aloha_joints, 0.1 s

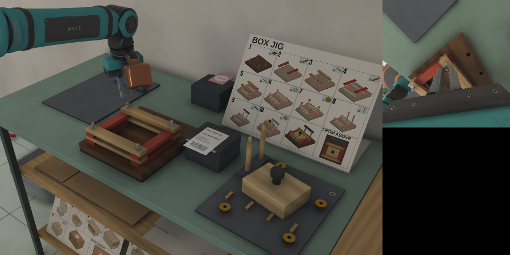R joints 5 0 103 0 77 119, 653 -50 130, 0 0 -100, 83 -56 0, 14. Base. Camera -252 -759 730, 74 40 -54, 47 -88 -1
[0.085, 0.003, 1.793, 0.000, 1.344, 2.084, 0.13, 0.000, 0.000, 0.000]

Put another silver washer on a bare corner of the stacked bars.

[0.086, 0.004, 1.797, 0.000, 1.338, 2.083, 0.00, 0.000, 0.000, 0.000]
